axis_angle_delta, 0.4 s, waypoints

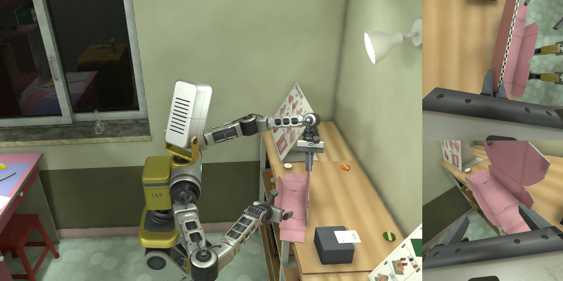R 408 -139 92, 49 71 -50, 83 -56 1, 110. L 572 41 157, -8 -40 -91, -97 22 -1, 2. Base. Camera 169 -1349 1121, -1 87 -50, 100 -2 -4

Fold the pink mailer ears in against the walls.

right position: 4.0 -1.1 -4.0; rotation: 0.91 -0.40 -0.06 0.6
left position: 0.0 0.1 -0.3; rotation: 0.86 0.50 0.04 0.9; gripper: 0.0
base: 0.0 0.0 0.1
